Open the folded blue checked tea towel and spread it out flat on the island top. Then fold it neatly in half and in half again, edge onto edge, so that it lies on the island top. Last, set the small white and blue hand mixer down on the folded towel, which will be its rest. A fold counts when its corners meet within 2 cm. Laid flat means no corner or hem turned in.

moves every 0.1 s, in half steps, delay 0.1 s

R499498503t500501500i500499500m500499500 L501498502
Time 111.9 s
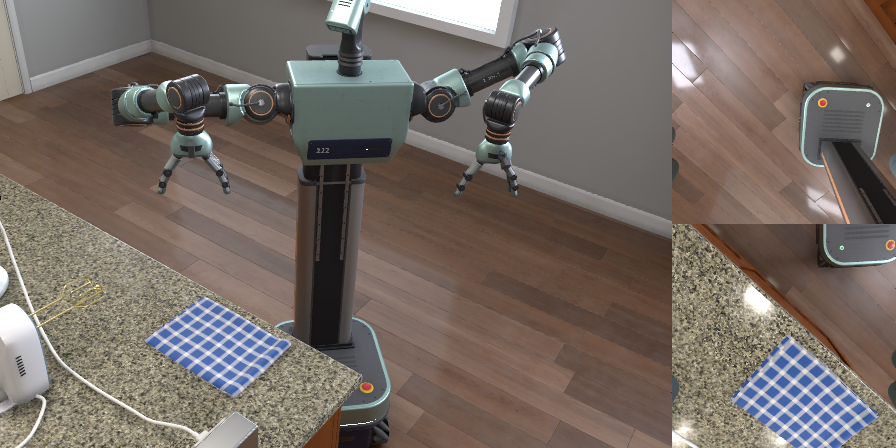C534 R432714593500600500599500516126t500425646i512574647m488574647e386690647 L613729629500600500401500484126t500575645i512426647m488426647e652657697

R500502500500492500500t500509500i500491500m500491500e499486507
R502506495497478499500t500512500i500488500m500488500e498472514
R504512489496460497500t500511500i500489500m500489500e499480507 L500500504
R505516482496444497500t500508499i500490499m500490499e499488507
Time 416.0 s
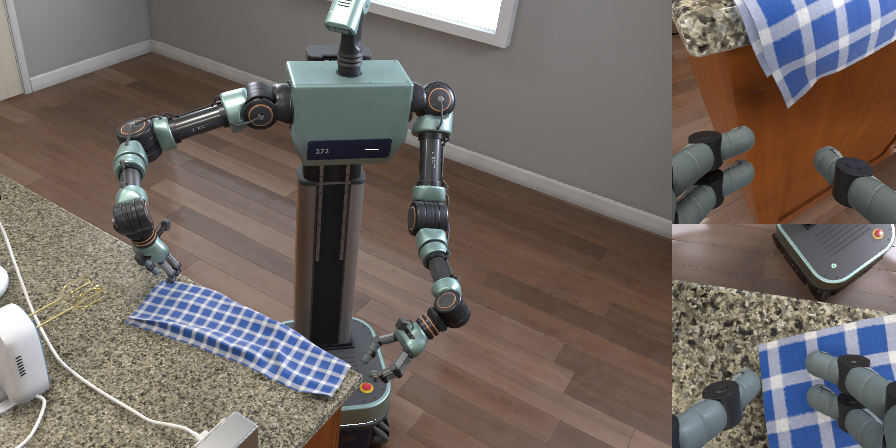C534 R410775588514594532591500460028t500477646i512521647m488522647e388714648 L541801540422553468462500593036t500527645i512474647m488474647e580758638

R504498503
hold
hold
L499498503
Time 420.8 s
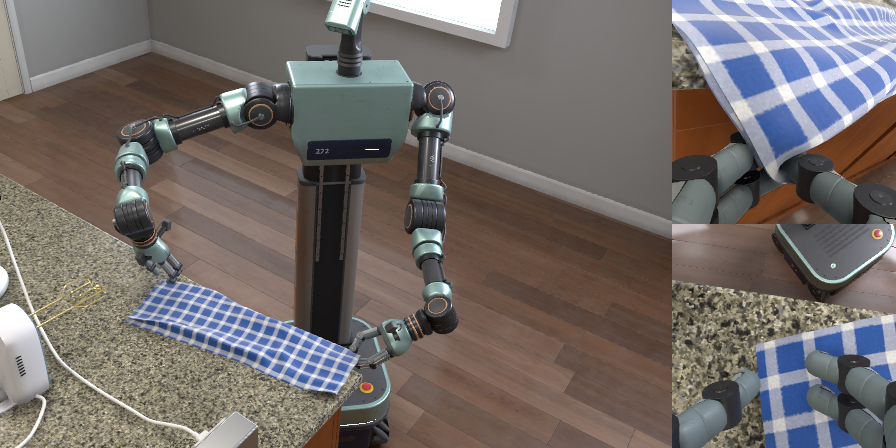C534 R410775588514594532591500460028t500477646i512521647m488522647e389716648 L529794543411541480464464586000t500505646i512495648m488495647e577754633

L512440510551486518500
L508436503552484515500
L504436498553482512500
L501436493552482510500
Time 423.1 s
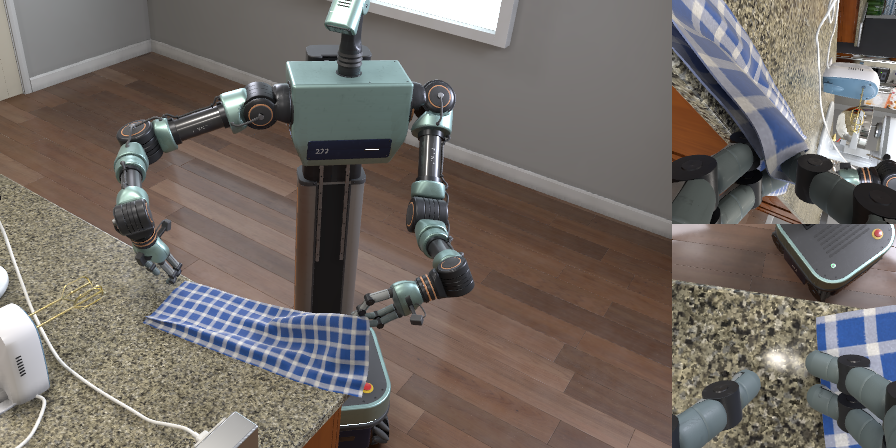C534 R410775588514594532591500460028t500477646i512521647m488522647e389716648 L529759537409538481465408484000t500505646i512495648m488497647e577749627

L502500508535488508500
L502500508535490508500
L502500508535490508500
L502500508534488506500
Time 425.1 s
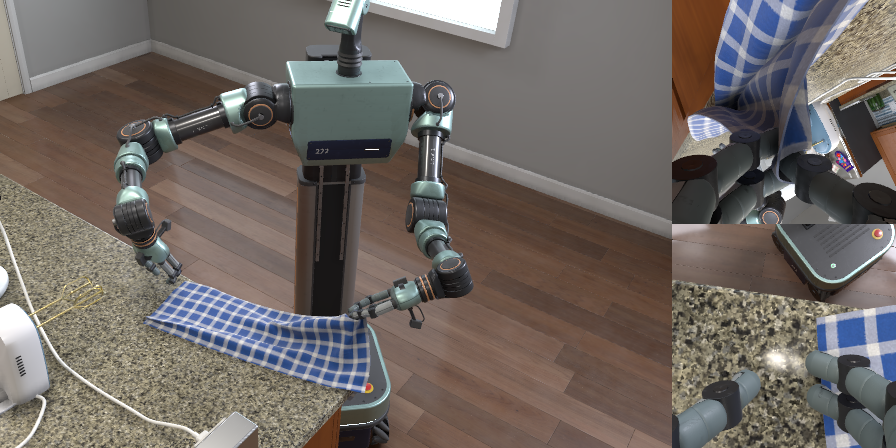C534 R410775588514594532591500460028t500477646i512521647m488522647e389716648 L529761541409538485496457410000t500504646i512494648m488498646e577750628

hold
hold
hold
hold
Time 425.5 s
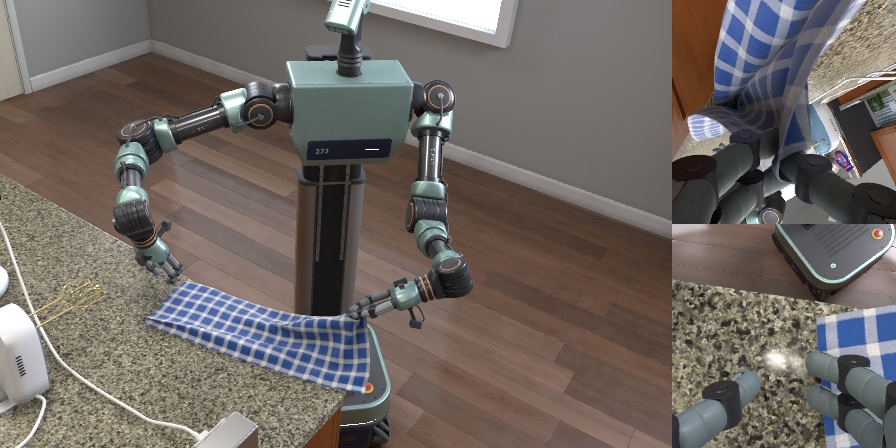C534 R410775588514594532591500460028t500477646i512521647m488522647e389716648 L529761541409538485496457410000t500504646i512494648m488498646e577750628

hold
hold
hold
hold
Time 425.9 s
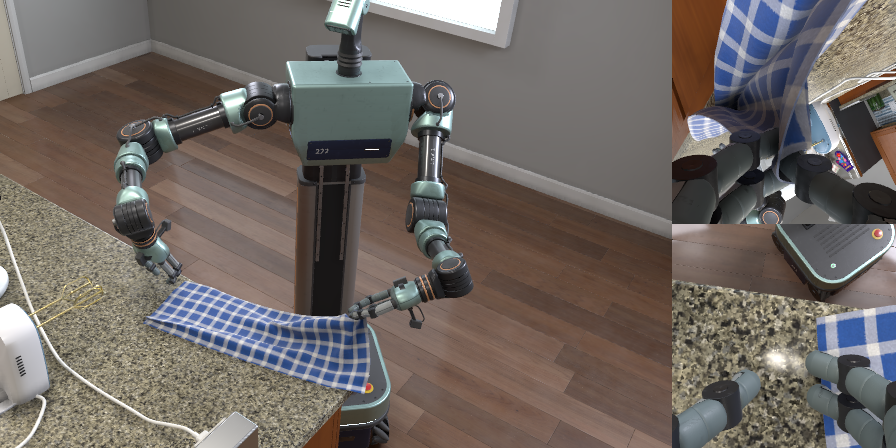C534 R410775588514594532591500460028t500477646i512521647m488522647e389716648 L529761541409538485496457410000t500504646i512494648m488498646e577750628

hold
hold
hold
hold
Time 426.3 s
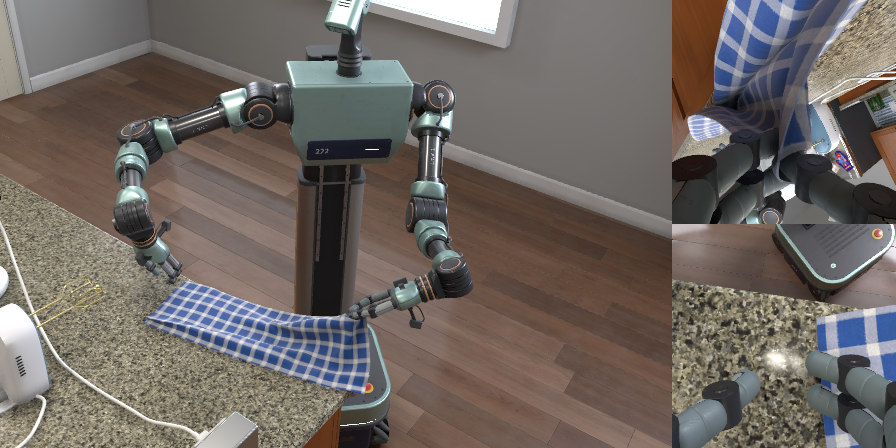C534 R410775588514594532591500460028t500477646i512521647m488522647e389716648 L529761541409538485496457410000t500504646i512494648m488498646e577750628

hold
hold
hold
R504498505499510507500
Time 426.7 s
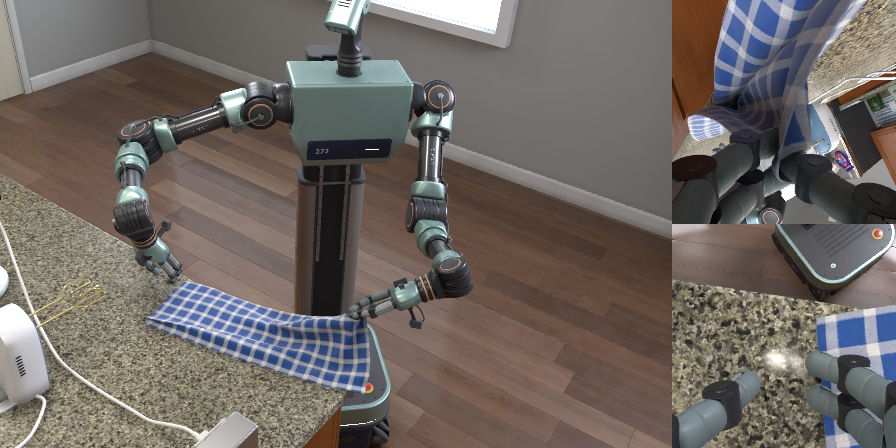C534 R410775588514594532591500460028t500477646i512521647m488522647e389716648 L529761541409538485496457410000t500504646i512494648m488498646e577750628

R509498505499520516500
R513500505500526522500
R516500506500530522500
R513500505497532521500
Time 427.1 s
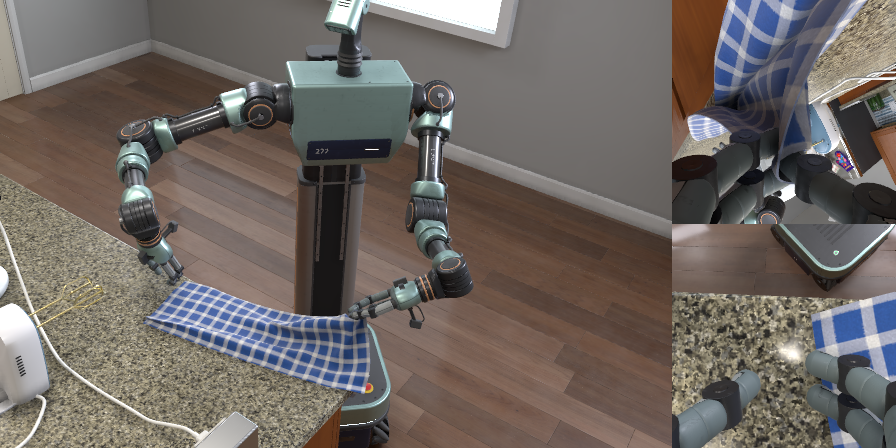C534 R411775588508595531585509449028t500477646i512521647m488522647e389717648 L529761541409538485496457410000t500504646i512494648m488498646e577750628

R511500504495530522500
R512500503493530521500
R514500502490532520500
R514500502490532520500
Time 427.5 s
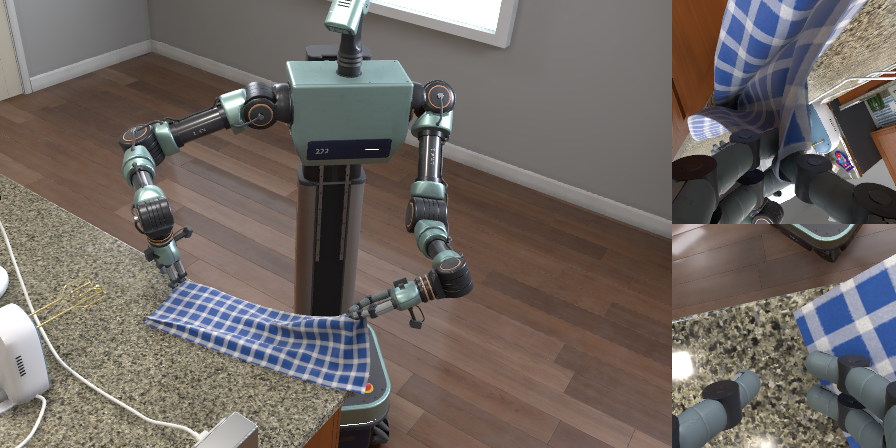C534 R414776588499596527569520430028t500477646i512521647m488522647e390719648 L529761541409538485496457410000t500504646i512494648m488498646e577750628

R515502504489532519500
R513502505489532519500
R510502506489532519500
R512500507488532517500
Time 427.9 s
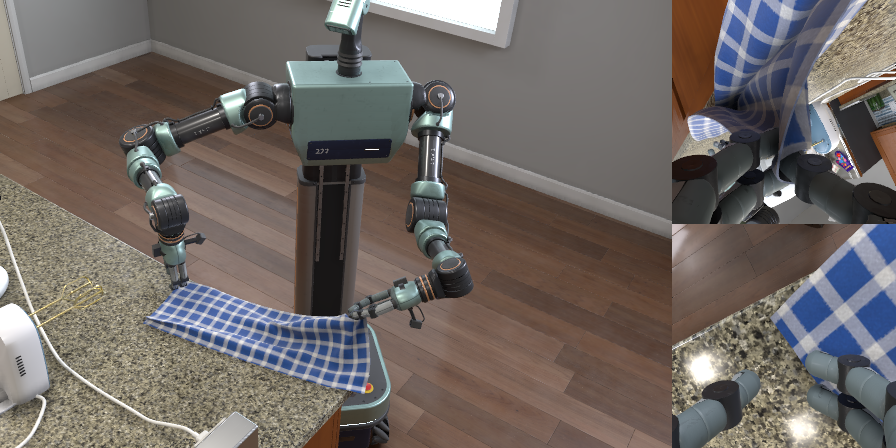C534 R416777588491597521547523415028t500477646i512521647m488522647e390720649 L529761541409538485496457410000t500504646i512494648m488498647e577750628

R511498508487532515500
R509498509486532516500
R508500507482530518500
R509500505480530514500
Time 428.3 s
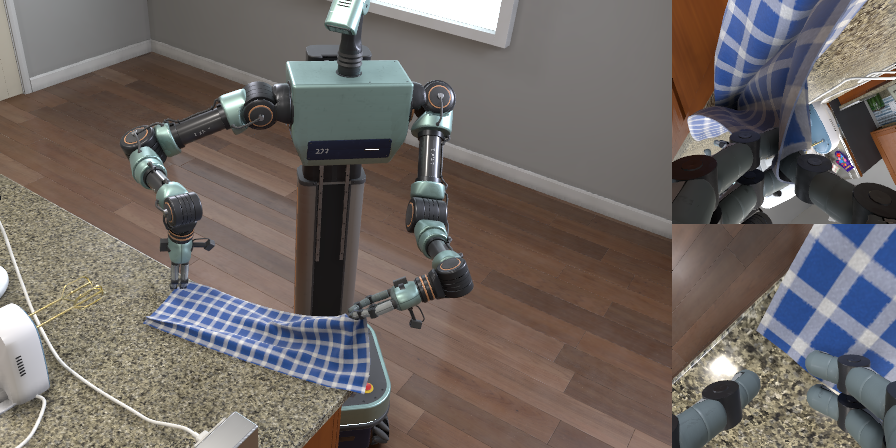C534 R418777588483597515522518404028t500477646i512521647m488522647e390721650 L529761541409538485496457410000t500504646i512494648m488498646e577750628

R509500505479530512500
R509502505477528511500
R511504504475526508500
R512502505478522506500
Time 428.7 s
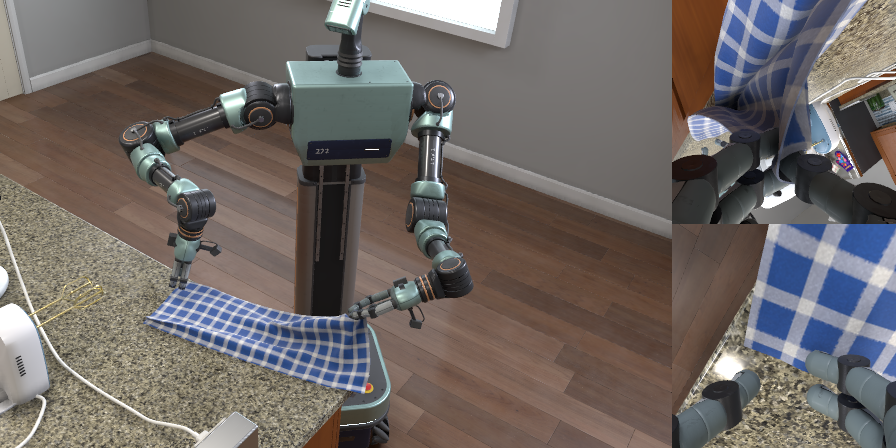C534 R420778588475597504499504400028t500477646i512521647m488522647e389718651 L529761541409538485496457410000t500504646i512494648m488498647e577750628

R512500507482518504500
R510500506487512502500
hold
hold
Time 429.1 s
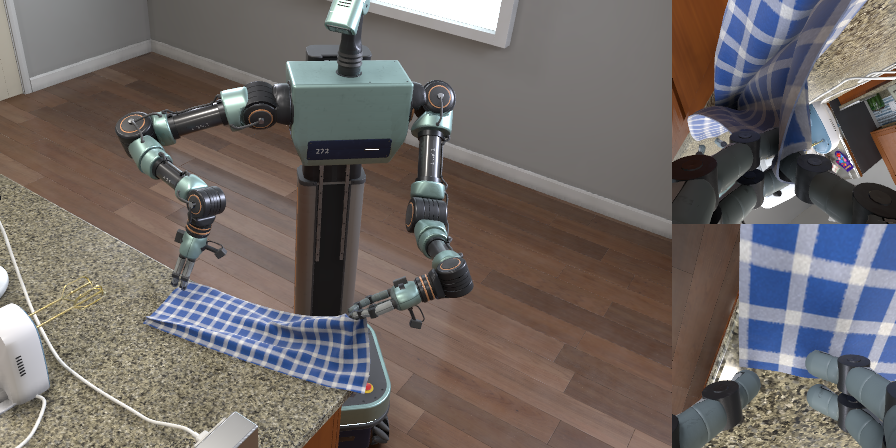C534 R422779589471596494486490402028t500477646i512521647m488522647e387712651 L529761541409538485496457410000t500504646i512494648m488498647e577750628

hold
hold
hold
R499496503
hold
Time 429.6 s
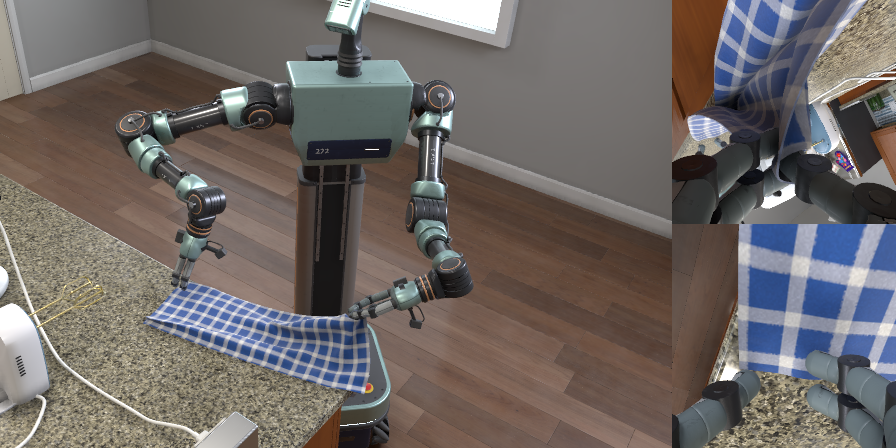C534 R422779589471596494486490402028t500477646i512521647m488522647e387712651 L529761541409538485496457410000t500504646i512494648m488498647e577750628

hold
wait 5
R499496503
hold
R499500503
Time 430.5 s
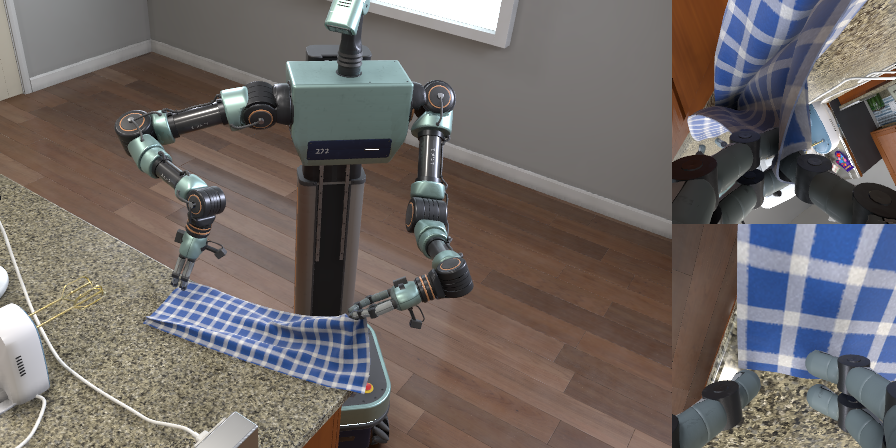C534 R422779588471596494486490402028t500477646i512521647m488522647e387711651 L529761541409538485496457410000t500504646i512494648m488498647e577750628

R500506504
R500508504
R502508504
R501508502
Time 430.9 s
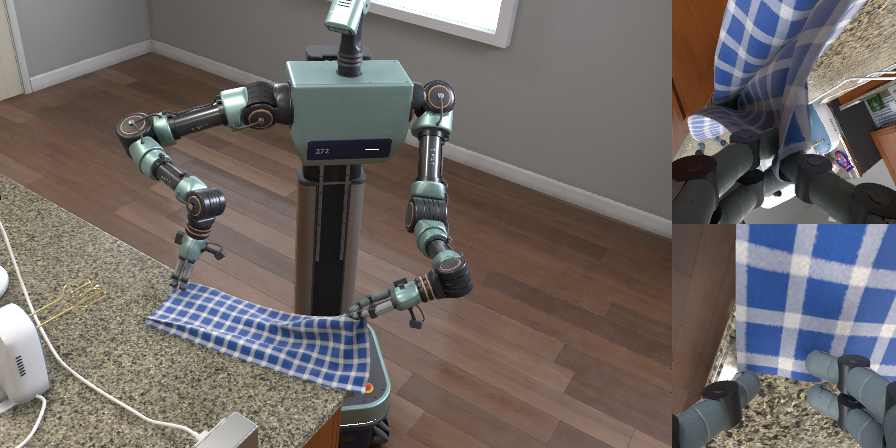C534 R422780588471596494486490402028t500477646i512521647m488522647e387714652 L529761541409538485496457410000t500504646i512494648m488498647e577750628

R500508504
R500508504
R501496502
R499496503
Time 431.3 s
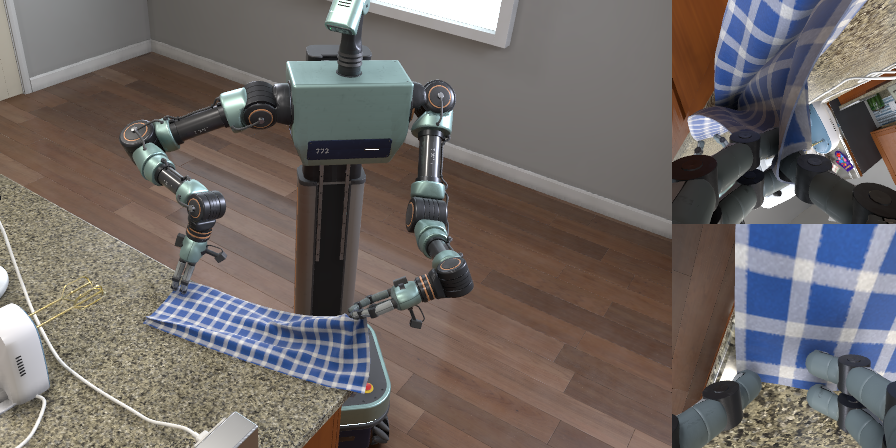C534 R422782589471596494486490402027t500478645i512522647m488522647e389720654 L529761541409538485496457410000t500504646i512494648m488498647e577750628

hold
hold
hold
hold
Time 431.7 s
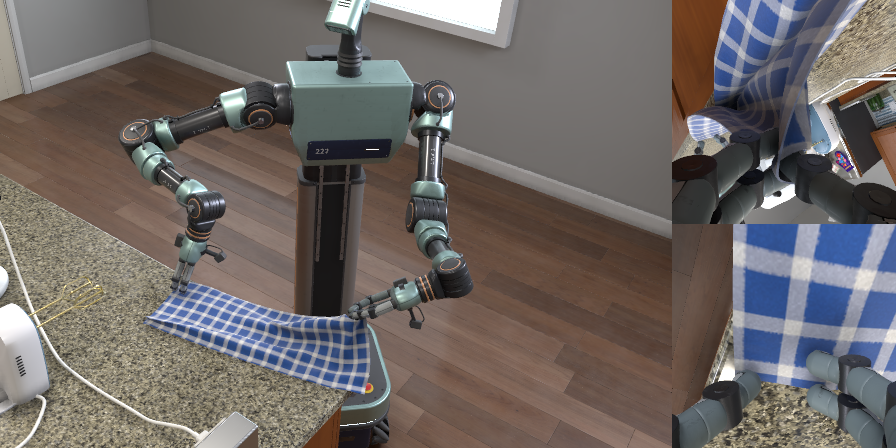C534 R422782588471596494486490402027t500477646i512522647m488522647e388718653 L529761541409538485496457410000t500504646i512494648m488498647e577750628

Ri500500499
hold
R502502504
R502504504
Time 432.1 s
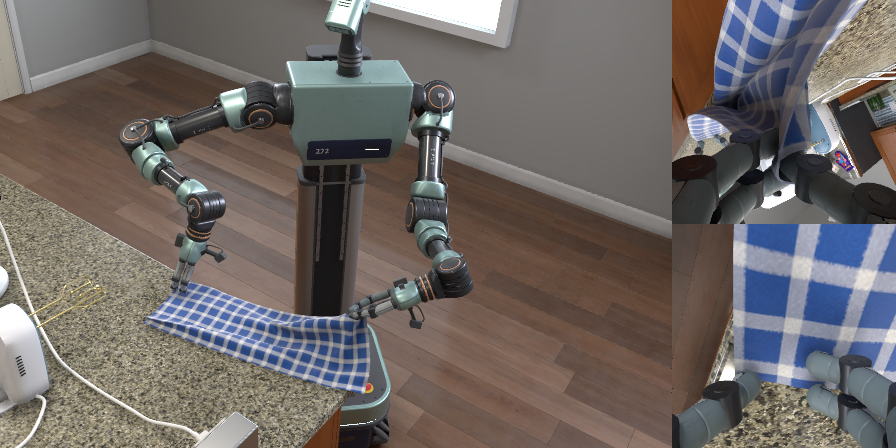C534 R422782588471596494486490402027t500477646i512522646m488522647e388718653 L529761541409538485496457410000t500504646i512494648m488498647e577750628

R501506502
Rt500499500i500500501
hold
R501504502t500498501
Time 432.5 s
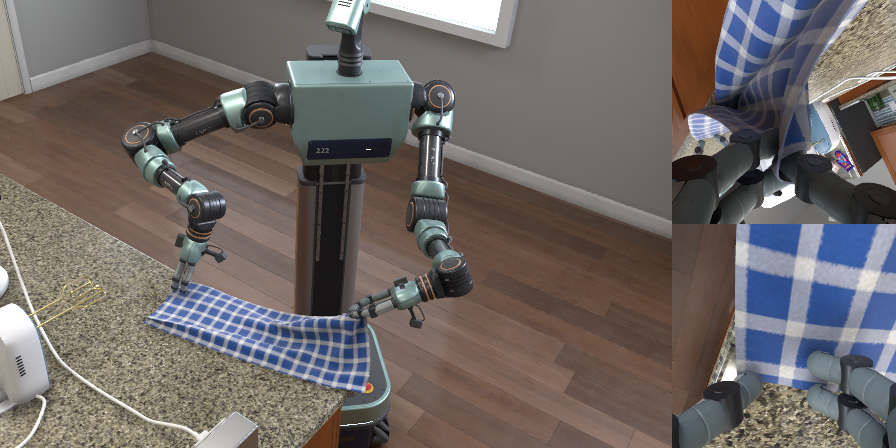C534 R422782589471596495486490401027t500478645i512522646m488522647e389721654 L529761541409538485496457410000t500504646i512494648m488498647e577750628

hold
hold
Rt500504500i500495500m500495500
hold
R499502503t500504500i500495500m500495500
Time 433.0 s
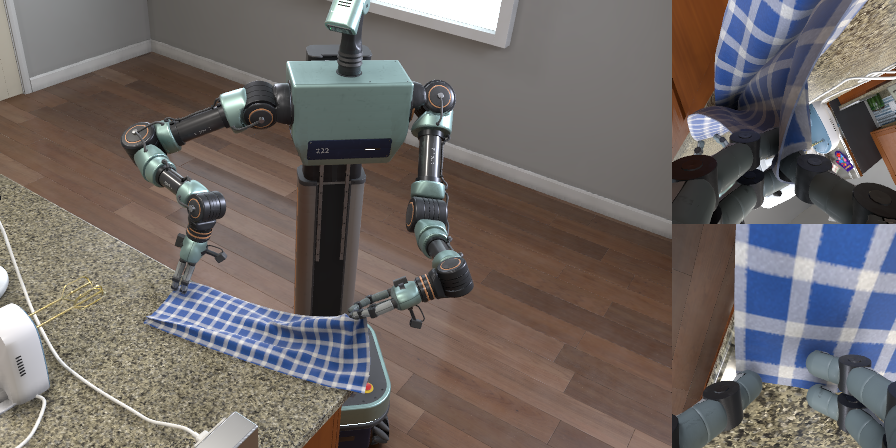C534 R422782589471596495486490402026t500478645i512521647m488521647e389721654 L529761541409538485496457410000t500504646i512494648m488498647e577750628

R499502503t500504500i500495500m500495500
Rt500504500i500495500m500495500
Rt500504500i500495500m500495500
Rt500504500i500495500m500495500
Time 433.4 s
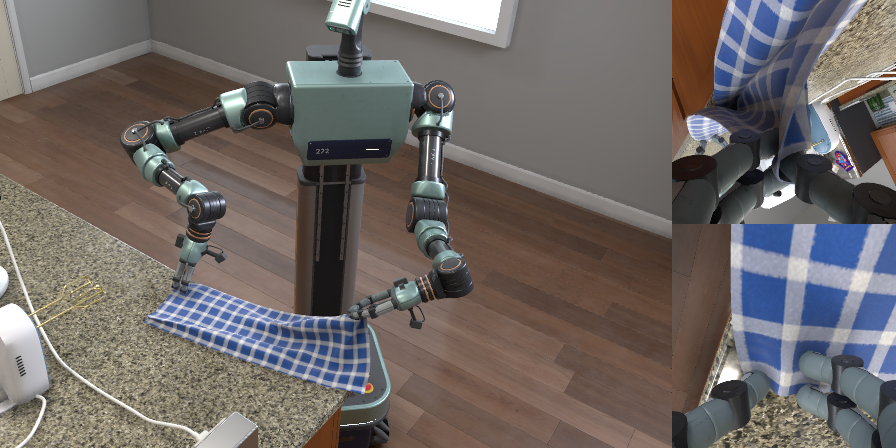C534 R422782588471596494486489402015t500483645i512517646m488515647e389720654 L529761541409538485496457410000t500504646i512494648m488498647e577750628

Rt500504500i500495500m500495500
Rt500504500m500495500
Rt500504500i500496500m500495500
Rt500504500i500501500m500495500
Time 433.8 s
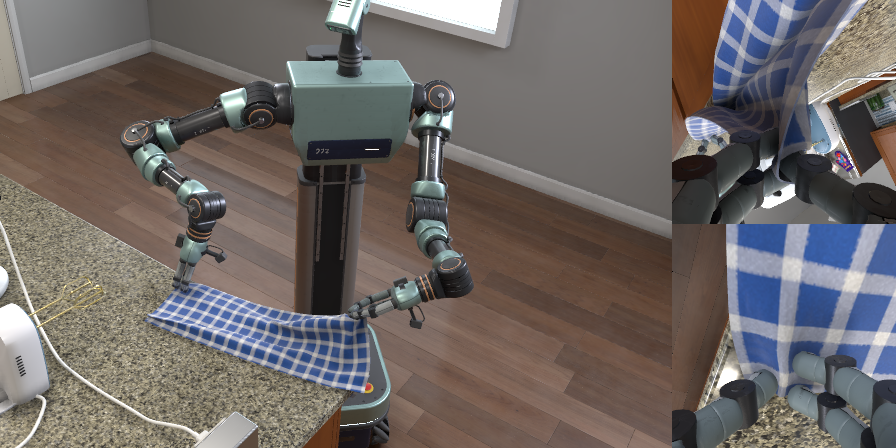C534 R422782588471596494486489402006t500488645i512513646m488509647e389720654 L529761541409538485496457410000t500504646i512494648m488498647e577750628

Rt500504500m500495500
Rt500505500m500494499
Rt500505500i500501501m500494499
Rt500502500i500501501m500496499
